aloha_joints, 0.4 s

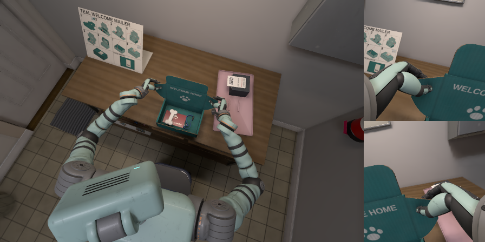R joints 29 41 -24 113 40 -64 115, 560 -155 994, 40 71 -58, 87 -49 0, 4, tips 13 31 105, 18 47 105, 4 48 106. L joints 31 35 -21 110 43 -65 106, 570 135 993, 35 -73 -58, -90 -43 0, 4, tips 13 -32 104, 18 -46 106, 3 -49 105. Torso joints 282. Base. Camera 140 -92 1797, 31 7 -95, 26 -97 1
[0.532, 0.610, -0.369, 1.912, 0.756, -1.138, 1.845, 0.04, 0.013, -0.032, 0.104, 0.018, -0.046, 0.106, 0.003, -0.049, 0.105, 0.511, 0.721, -0.422, 1.978, 0.691, -1.121, 2.013, 0.05, 0.013, 0.031, 0.105, 0.018, 0.047, 0.105, 0.004, 0.048, 0.106, 0.282, 0.000, 0.000, 0.000]

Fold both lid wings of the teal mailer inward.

[0.452, 0.398, -0.372, 2.053, 0.425, -1.469, 2.151, 0.00, 0.015, -0.049, 0.097, 0.017, -0.033, 0.099, 0.003, -0.040, 0.102, 0.449, 0.503, -0.430, 2.105, 0.418, -1.517, 2.324, 0.00, 0.013, 0.041, 0.101, 0.017, 0.040, 0.103, 0.004, 0.043, 0.103, 0.282, 0.000, 0.000, 0.000]
